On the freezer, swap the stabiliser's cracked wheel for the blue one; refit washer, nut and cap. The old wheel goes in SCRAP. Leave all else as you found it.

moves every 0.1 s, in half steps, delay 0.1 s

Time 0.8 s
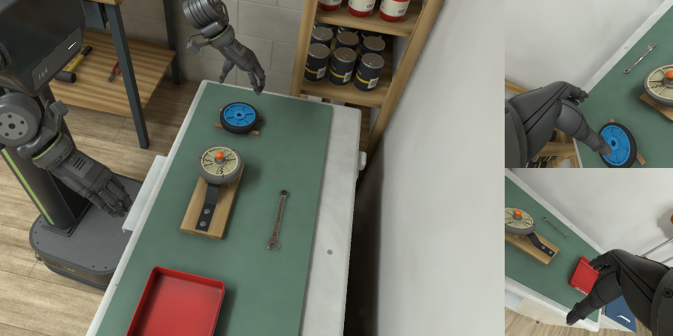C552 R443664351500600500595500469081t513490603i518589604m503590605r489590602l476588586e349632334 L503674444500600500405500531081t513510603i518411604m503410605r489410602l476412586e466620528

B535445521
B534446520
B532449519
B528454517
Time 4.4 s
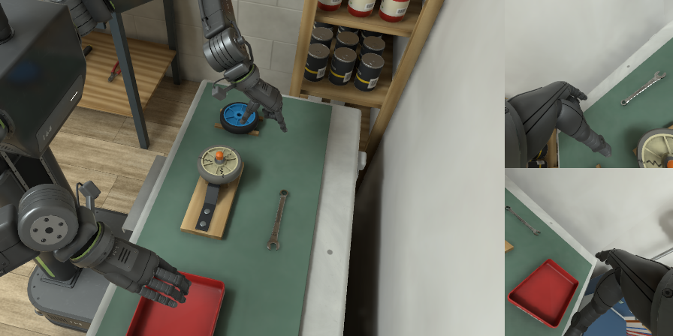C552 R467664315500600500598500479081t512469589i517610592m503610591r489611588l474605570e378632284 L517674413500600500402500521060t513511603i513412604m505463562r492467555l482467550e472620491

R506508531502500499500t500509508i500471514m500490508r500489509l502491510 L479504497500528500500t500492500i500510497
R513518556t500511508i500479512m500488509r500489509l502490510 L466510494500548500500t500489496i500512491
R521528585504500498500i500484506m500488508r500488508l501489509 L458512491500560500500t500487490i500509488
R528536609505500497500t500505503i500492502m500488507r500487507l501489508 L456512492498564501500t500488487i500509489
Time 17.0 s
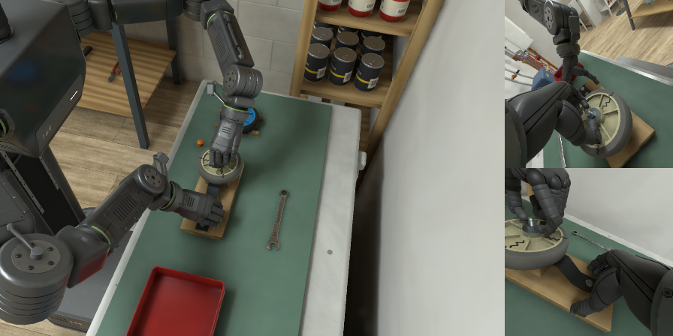C552 R484712380508593536598499479065t512500604i517578606m503578605r490579601l476580590e434640304 L492699406500600500537499593012t514478591i514444592m505463562r491466555l482467550e474644493

L499500498500498500500i501506500
Lt500499500i500506500
L499500498500496500500t500498500i500504500
L500500500500492500500t500497500i500500499
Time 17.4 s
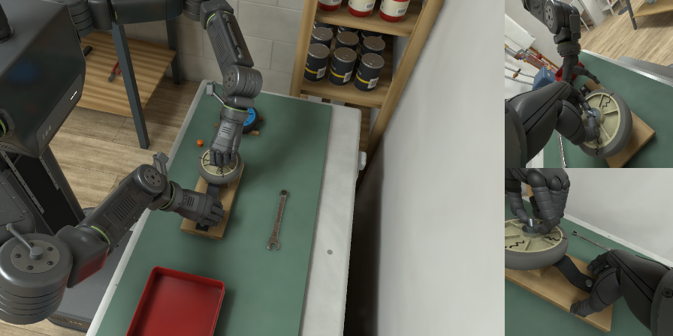C552 R483712380509593536598499479065t512500604i517578606m503578605r490579602l476580590e434640304 L492699406500600500535500594005t514474591i515450592m505463562r491466555l482467550e474644493

L501500502500476500500t500501500i500502499
L501500502500456500500t501492496i502510494m500500499r500500499l501500499e493476519
Rr496501501 L501500502502426499500t502484491i504518489m500500497r500500497l501500498
L502502504500402500500t503479487i505521484
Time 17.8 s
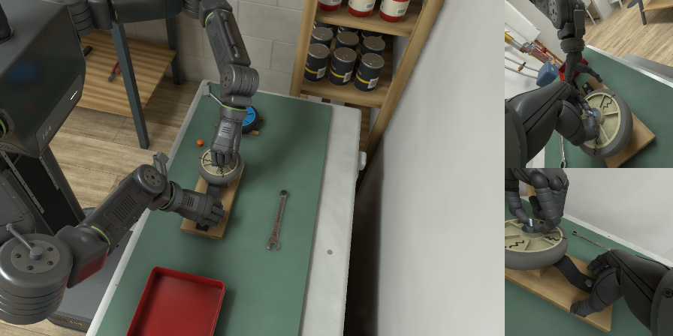C552 R484712380509593536598499479065t512500604i517578606m503578605r490578602l476580590e434640304 L493699406500600500524500597003t514473590i515452592m505463562r491466555l482467549e474642495

L498502505500388500500m500500497l500500498e488480526
Rr496500500 L498502505498382501500t503479486i505522483m500500497r500500498l500500498
L497502504497374499500r500500498
L497500504496368497500m500500497r500500498l501499498e516524468
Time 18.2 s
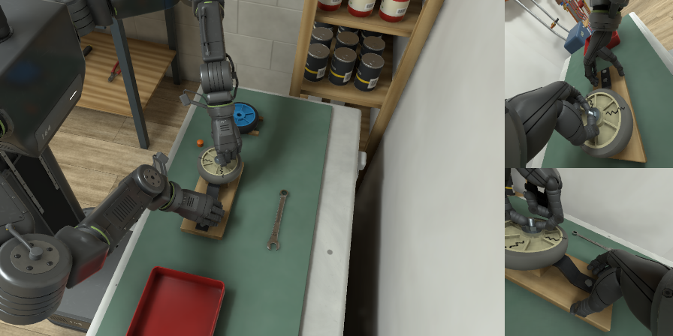C552 R484712380508593536598499479065t512500604i517578606m503578605r490578602l476580590e434640304 L493699406500600502465498594003t515472590i515451592m505463558r491466552l482467547e472637499

L496500502496362497500e527508440
L496500500496360497500m500500498r500500498l500499498e535472403
L495502498499362498500m500500498r500499498e534410364
L495502498502362499500e518356329
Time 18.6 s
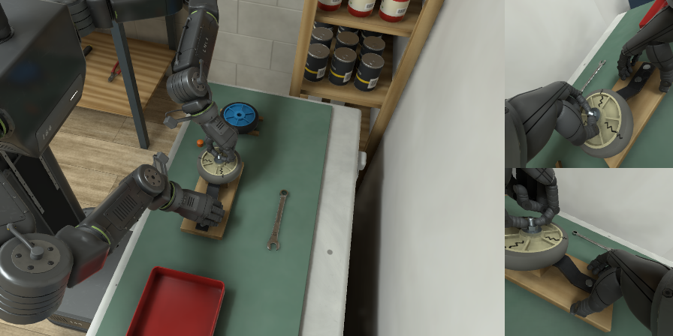C552 R484712380509593536598499479065t512500604i517578606m503578605r490579602l476580590e434640304 L492699407498600500409498541002t515472590i515451592m505463555r492466550l482466545e475638491

L496502500504362498500e493346310
L497500499505360497500m500499499r500499498l500499499e472372314
L497500499505358496500e461412332
Rr497500502 L497500499503360496500e457444356
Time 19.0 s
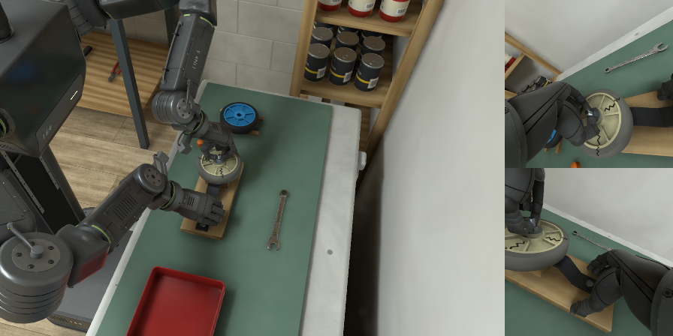C552 R483712380508593536598499479065t512500604i517578606m503578605r489579602l476580590e434640304 L492699407498600499407498464003t515472590i516452592m505463554r492465548l482465544e476615463

L497500499501384497500e464468393
L498500496502428499500
Rr496500501
L501500497500490500500
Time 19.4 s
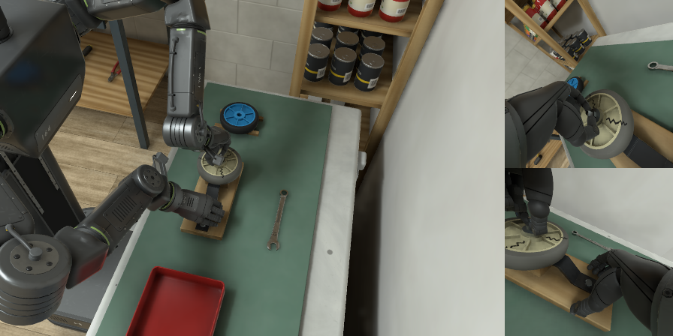C552 R483712379509593536598499479065t512500604i517578606m503578605r490579603l476580590e434640304 L491699407500600500451500413003t515473590i516452592m505462553r492465547l482465543e470608444

hold
hold
L502500499500504500500t502483490i504518487r500499500
L502500499500512500500t500494497i501507496r500499500
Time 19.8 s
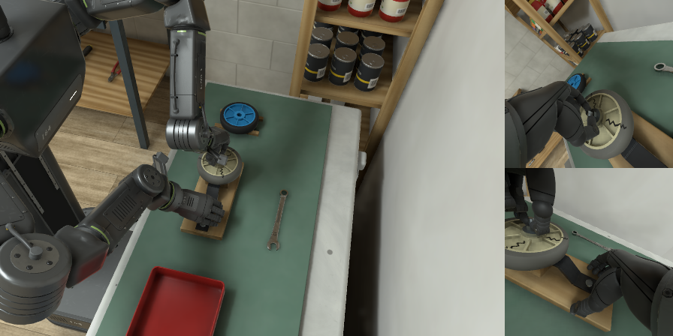C552 R483712380509593536598499479065t512500604i517578606m503578605r490579603l476580590e434640304 L491699407500600500455500411003t515473590i516452592m505462553r492465547l482465543e470608442

Rr496500500 L502500499501530502500t500501500i500499500r500501500
L502500499501552502500t500502500r500501500
L503502501500582500500t500502500i500498500e493472528
Rr496500501 L501502502500608500500t500503500i500498500e499476554
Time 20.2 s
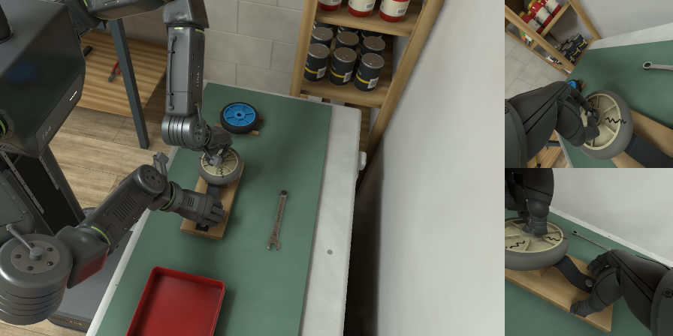C552 R484712380508593536598499479065t512500604i517578606m503578605r490579602l476580590e434640304 L492699407500600500438500422005t514474590i515451593m505462553r492465547l482465543e470607444

L499500503500624500500t500506500i499493499m500500501r500500501l500501501e520504597
L501500502500630500500m500501505r500502502l500500502e531530629
L502500499498632501500t500502500m500500505r500501505l500501503e528542646
L502500499498632501500t500498500i500499500m500500505l501503503e520564657
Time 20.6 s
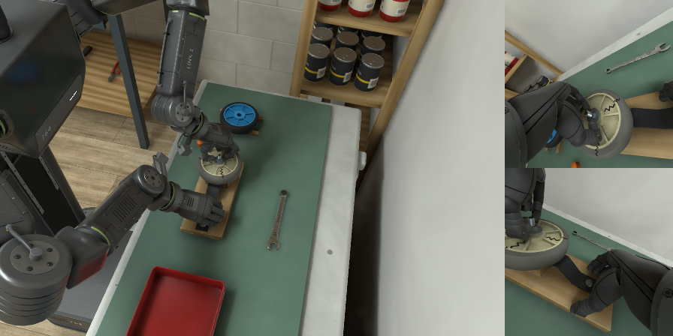C552 R483712380508593536598499479065t512500604i517578606m503578605r490579602l476580590e434640304 L492699407499600500402499481014t514480590i514444592m505463556r492466549l482465544e472606457

L501498497499632498500m500500505r500500503l501502504e508576660
L503498501499630498500m500501504r500500502e496578648
L503500501499630498500r500500502l500500502e487560620
L503500501498628501500e484532581
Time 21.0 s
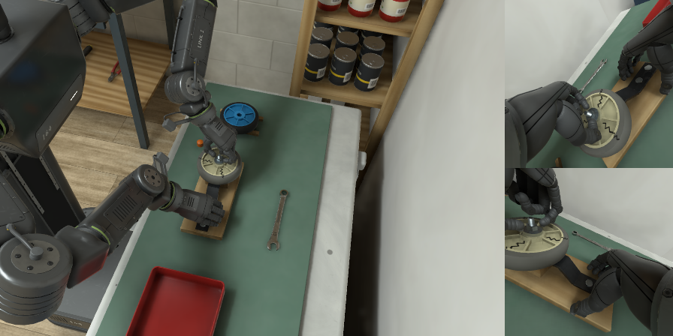C552 R484712380509593536598499479065t512500604i517578606m503578605r489579602l476580590e434640304 L492699406499600502417498555012t514478590i515444592m505463562r492466553l482467548e474616482

L504500498496616500500r500500502l500500501
L505498496496598500500l500500501e494490510
L508496494495584498500e502526513
L505498493497588499500e509582524
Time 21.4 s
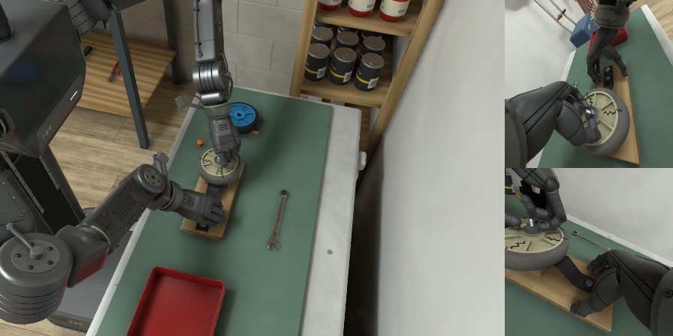C552 R484712380509593536598499479065t512500604i517578606m503578605r489579602l476580590e434640304 L492699407500600502468498595011t514477590i515444592m505464562r492466555l482467550e472619491

L503498496498604501500e516612515
L497500499498620501500
L495498498496630502500e525582455
L493498495495606503500
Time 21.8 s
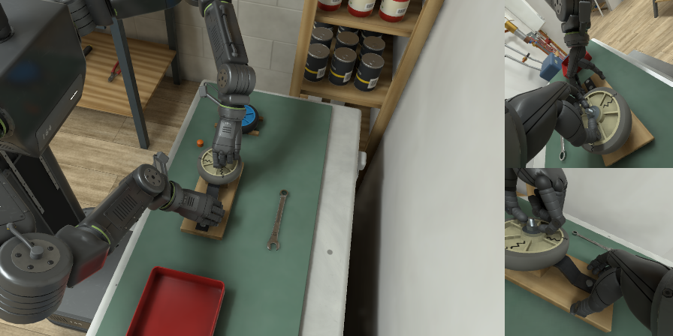C552 R484712380509593536598499479065t512500604i517578606m503578605r489579602l476580590e434640304 L493699406501600502527498596011t514477590i515444592m505464562r492466555l482467550e474633493

Rr497500501 L495498494496564502500
L496498497498528501500
hold
hold
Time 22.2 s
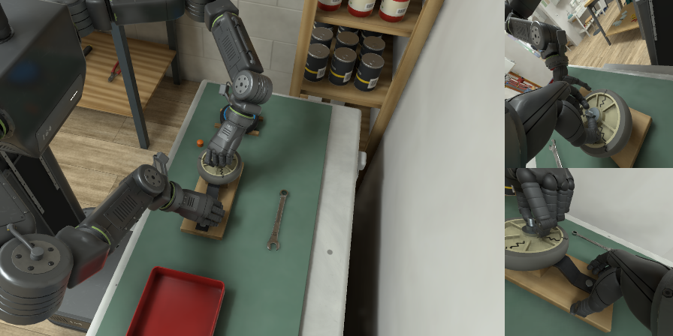C552 R484712380509593536598499479065t512500604i517578606m503578605r489579602l476580590e434640304 L492699405500600500561500579011t514477590i515444592m505464562r492466555l482467550e477640487

hold
L502502499502480499500t500497500i500504500
L502502499502464499500t500495500i500505500e493486519
L502500499500462500500i500505500
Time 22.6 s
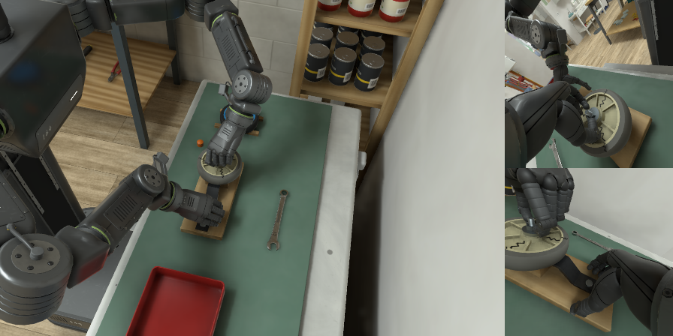C552 R484712380508593536598499479065t512500604i517578606m503578605r489579602l476580590e434640304 L492699405500600500557500582009t514476590i515446592m505464562r492466555l482467550e477640487

L500500500500472500500i501505500
Rr497500502 L500500500500468500500i501505500
L500500500500454500500t500502500i500501499
L501500502500428500500t501497498i501505497m500500499r500500499l500500499e486460527
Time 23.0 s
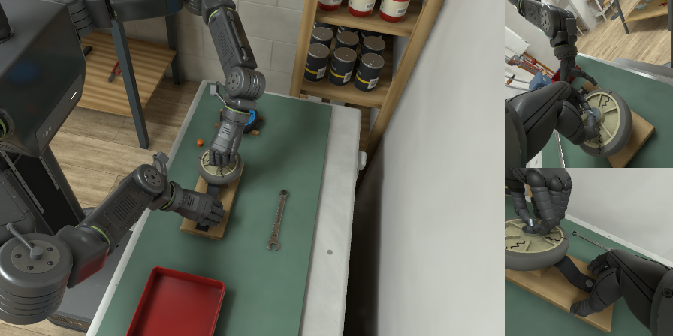C552 R484712380509593536598499479065t512500604i517578606m503578605r489579602l476580590e434640304 L493699405500600501539499592004t514473590i515450592m505464562r492466555l482467550e475637490

Rr497500501 L501500502499406498500t502490495i502510493m500500497r500500498l501500498
L502500504499396498500t502486493i503514491r500500497
Rr497500500 L499498503498400501500m500500497l501500498e488418493
L497498504498406501500t501486493i503515491m500500497r500500498l501500498
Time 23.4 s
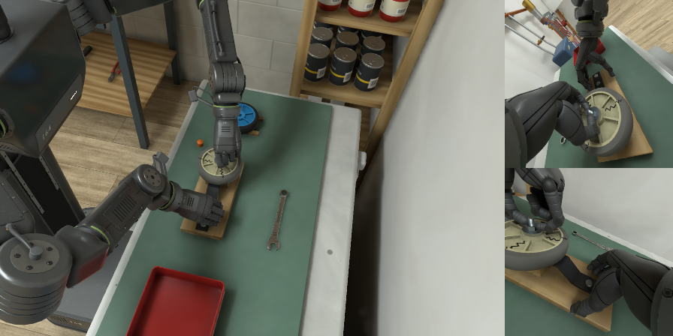C552 R483712380509593536598499479065t512500604i517578606m503578605r490579603l476580590e434640304 L493699406501600502487498599003t515472589i515451591m505464559r492466553l483467548e473628494

Rr497499500 L496500502498400501500r500500498l500500498
L496500502497384499500m500500497r500500498l500500498
L496498502497366499500r500500498l500500498e522540463
L498498501498358496500e530522428
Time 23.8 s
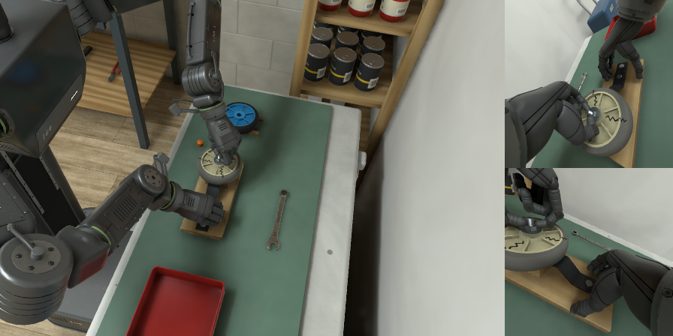C552 R484712380508593536598499479065t512500604i517578606m503578605r490578602l476580590e434640304 L493699407498600502433498574002t515472590i515451591m505464556r492467551l483467546e473624493

L497498499499354498500m500500498r500500498l500499499e528474382
Rr497500501 L495500498501354497500e515426346
L496500497501354497500e493400319
L496500497504356498500m500499499r499499499l500499499e469396311
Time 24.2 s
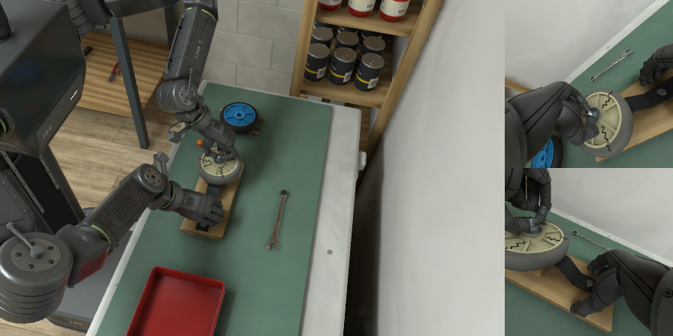C552 R484712380509593536598499479065t512500604i517578606m503578605r489579602l476580590e434640304 L492699407498600499400498499002t514472590i515451592m505464554r492467549l482467544e477622478

L497498499505354497500e454414320
Rr497499502 L499498498504354498500e457452350
L498498496504374498500
L498498496502420499500r500499499l500499499
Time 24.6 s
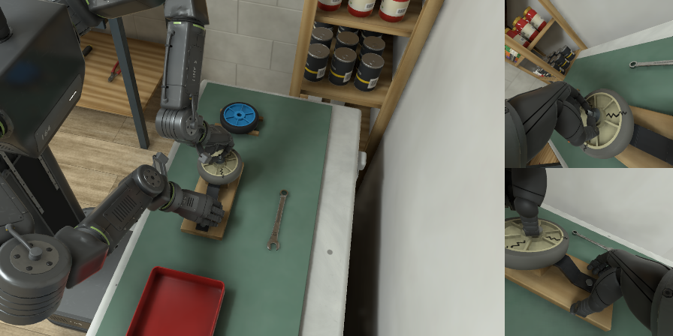C552 R483712379508593536598499479065t512500604i517578606m503578605r490580602l476580590e434640304 L491699407500600499434499425003t514473590i515452592m505463553r491466548l482466543e471607449

Rr497498501 L499498498501462502500
hold
hold
L499500498
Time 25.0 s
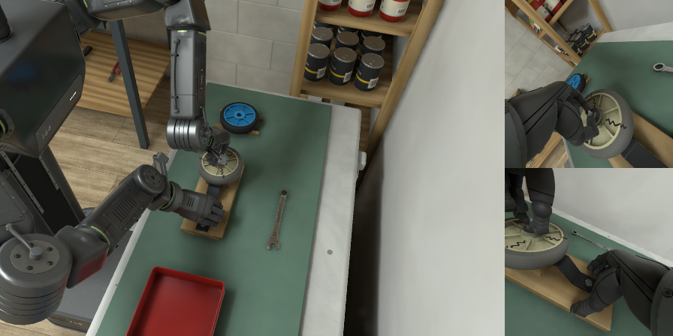C552 R484712379509593536598499479065t512500604i517578606m503578605r490579602l476580590e434640304 L491699407500600499455499411003t514472590i515451592m505463553r491465547l482465543e470608443

Lt502488494i503513492r500499500
L499500498500504500500t501495498i501505497
Rr496498500 L499500498500510500500t500501500i500499500r500501500
L499500498501528502500r500501500
L500500500501550502500t500503500i500498500
L501500502501580502500t500503500i500498500e493472528
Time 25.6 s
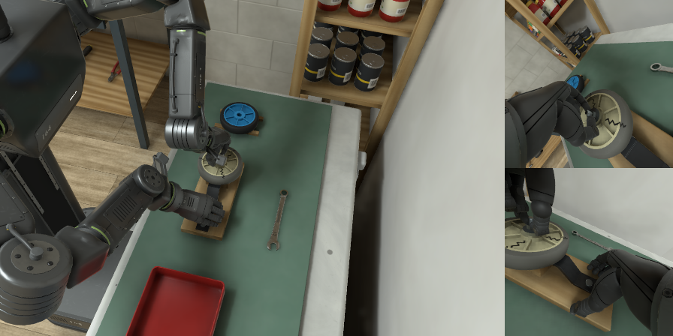C552 R484712379509593536598499479065t512500604i517578606m503578605r490579602l476580590e434640304 L492699407500600499450500414004t514473590i515450592m505463553r492465547l482465543e470608443

L501500502500606500500t500505500i499494499m500500501r500500501l500500501e500478551
Rr496498502 L499498503500622500500t500502500m500501505r500502502l500501503e518502593
L500498500500628500500m500500505r500501505l501503503e530528627
L503498501500630500500i500499500m500500505r500500503l500501503e528542642
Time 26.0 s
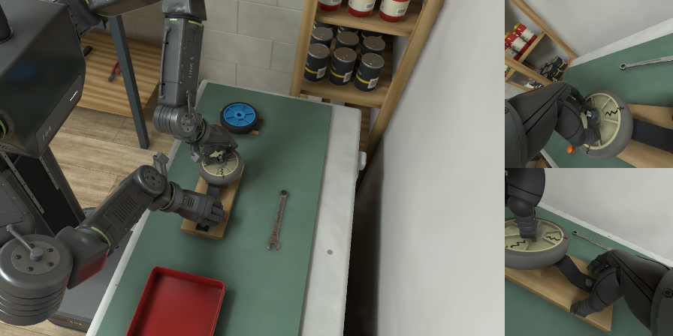C552 R484712379508593536598499479065t512500604i517578606m503578605r490579602l476580590e434640304 L492699407499600500412499453011t514478590i514445591m505463555r492466548l482465544e470604451

L502500499498630501500m500500505r500500502e522564656
L502500499498632501500r500499503l500500501e510576659
L503500501497632499500r500500504l500500501e496574644
L504500503499630498500m500500501r500499503l500500501e487558615
